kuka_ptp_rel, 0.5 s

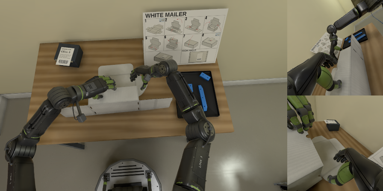R joints 66 29 -54 61 90 -71 -10, 598 -123 86, -29 29 -91, 77 63 -5, 55, tips 15 12 125, 21 82 126, 4 82 125, -15 89 122, -28 84 109. L joints 57 28 -44 104 65 -68 -5, 520 15 179, 20 -22 -95, -47 84 -29, 54, tips 12 -13 124, 21 -82 126, 4 -82 125, -13 -83 122, -27 -84 109. Torso joints 425. Base. Camera 206 -127 938, 35 -3 -93, -7 -100 0

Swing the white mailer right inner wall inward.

R: PTP_REL {A1 1.57, A2 19.28, A3 0.66, A4 33.35, A5 -12.46, A6 -1.98, A7 25.45}
R: GRIP(55.5)
R: SET_ring({ring_x 0.6, ring_y -1.7, ring_z -0.4})
L: PTP_REL {A1 -0.04, A2 0.09, A3 -0.17, A4 0.54, A5 -0.71, A6 -0.04, A7 0.51}
L: GRIP(53.0)
L: SET_thumb({thumb_x 1.0, thumb_y 0.4, thumb_z 0.5})
SET_base({forward -0.1, left -0.1, turn_left -0.04})
